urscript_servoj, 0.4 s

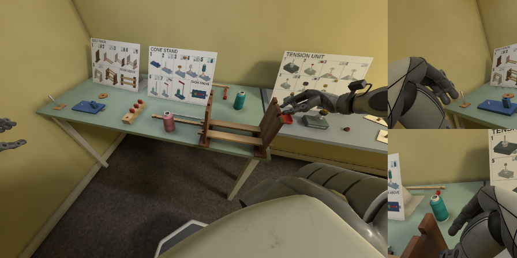R joints -47 48 66 117 -83 63 -142, 302 -562 185, 50 54 -68, 71 -70 -3, 13, tips 15 30 135, 16 71 136, 7 47 80, -11 43 71. L joints 18 55 -15 134 12 -62 72, 632 306 204, 63 -28 -73, -78 -24 -58, 45, tips 14 -20 134, 25 -81 135, 7 -81 135, -11 -82 132. Torso joints 577. Base. Head -30 47. Camera 120 -40 515, 59 -34 -73, -50 -87 0
servoj([-0.8206, 0.8365, 1.1586, 2.0443, -1.4572, 1.0951, -2.4806]) # right
rq_move(224) # right
set_thumb([0.015, 0.030, 0.135]) # right
set_index([0.016, 0.071, 0.136]) # right
set_middle([0.007, 0.047, 0.080]) # right
set_ring([-0.011, 0.043, 0.071]) # right
servoj([0.3179, 0.9527, -0.2576, 2.3318, 0.2046, -1.0832, 1.2645]) # left
rq_move(144) # left
set_thumb([0.014, -0.020, 0.134]) # left
set_index([0.025, -0.081, 0.135]) # left
set_middle([0.007, -0.081, 0.135]) # left
set_ring([-0.011, -0.082, 0.132]) # left
set_torso([0.577])
set_base([0.000, 0.000, 0.0000])
set_head([-0.5224, 0.8202])

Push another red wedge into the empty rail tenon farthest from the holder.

servoj([-0.8193, 1.0754, 1.2561, 2.0070, -1.3866, 1.1165, -2.2772]) # right
set_index([0.016, 0.071, 0.135]) # right
set_middle([0.006, 0.047, 0.080]) # right
servoj([0.3187, 0.9525, -0.2585, 2.3314, 0.2046, -1.0837, 1.2643]) # left
rq_move(143) # left
set_thumb([0.013, -0.020, 0.134]) # left
set_index([0.025, -0.082, 0.135]) # left
set_middle([0.007, -0.082, 0.135]) # left
set_base([0.000, 0.000, 0.0004])
